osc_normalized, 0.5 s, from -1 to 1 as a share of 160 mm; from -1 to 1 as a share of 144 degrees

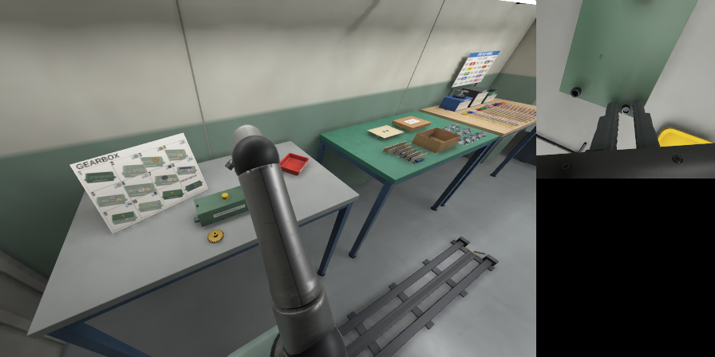R 648 -103 93, 0 0 -100, 89 45 0, 16. Base. Camera 10 112 650, 70 -35 -62, -45 -90 0

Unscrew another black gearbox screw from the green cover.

[0.002, 0.001, 0.003, 0.001, 0.001, -0.446, 0.72, 0.000, 0.000, 0.000]
